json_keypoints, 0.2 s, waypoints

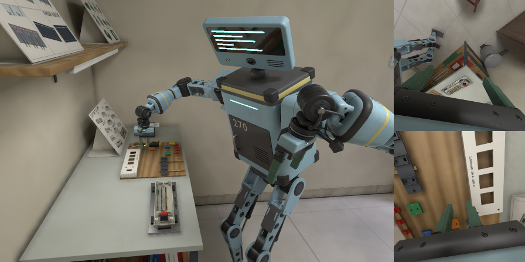R 381 -563 73, 1 0 -100, 93 -38 1, 29. L 340 401 363, 5 -25 -97, 98 18 0, 110. Base. Camera 881 819 715, -49 -79 -35, -85 52 2
{"right": {"points": [379.3, -562.5, 193.0, 358.0, -553.5, 72.7, 403.2, -571.9, 73.3]}, "left": {"points": [334.9, 430.8, 478.7, 404.3, 413.2, 362.5, 276.5, 389.2, 362.6]}, "base": [0.0, 0.0, 0.000]}

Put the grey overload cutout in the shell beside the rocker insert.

{"right": {"points": [361.3, -638.0, 193.0, 340.3, -629.9, 72.6, 385.0, -649.5, 73.4]}, "left": {"points": [335.8, 430.2, 478.5, 404.8, 414.1, 361.8, 277.4, 388.3, 362.5]}, "base": [0.0, 0.4, 0.000]}
